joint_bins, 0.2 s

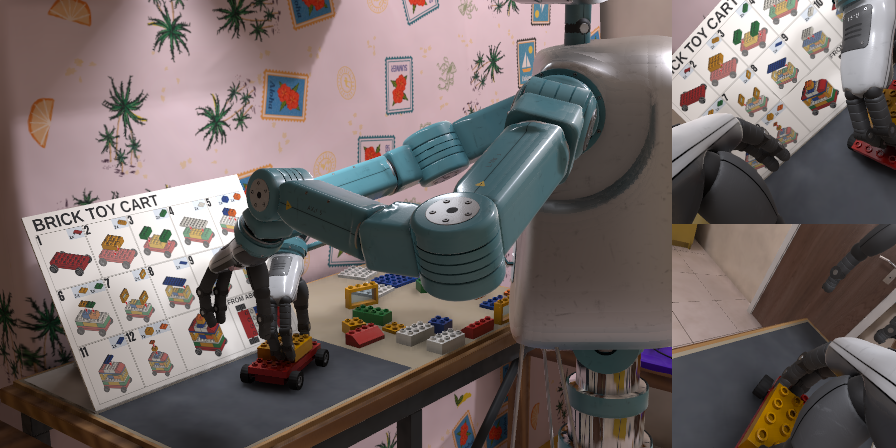R joints 72 -22 -79 30 95 -57 -49, 446 210 60, -15 2 -99, -1 100 3, 57, tips 17 11 124, 24 83 125, 7 82 125. L joints 20 71 -17 116 65 -60 11, 461 360 143, 0 1 -100, -94 34 0, 80, tips 16 1 124, 24 -95 126, 7 -95 125. Torso joints 318. Base. Camera -130 1506 585, 35 -91 -23, -93 -36 -2

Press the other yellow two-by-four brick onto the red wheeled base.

134 123 96 114 168 138 116 113 128 128 128 128 128 128 128 128 128 129 127 127 127 128 128 127 213 128 128 128 128 128 128 128 128 128 128 128 128 128
